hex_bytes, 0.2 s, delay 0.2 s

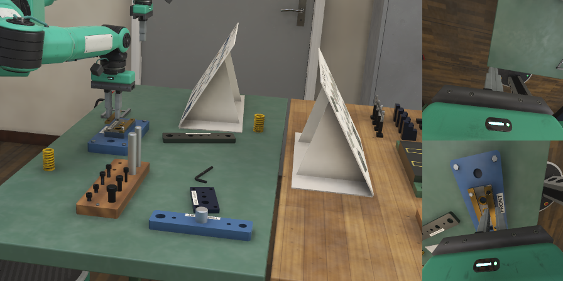R -245 507 1601, 0 100 0, -99 0 15, 13. L -229 400 2201, 0 100 0, -14 0 -99, 0. Base. Camera 582, 2 34 94, 100 -5 0

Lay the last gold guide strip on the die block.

7F680F862800800800FF5800800800800800800FFF800800800
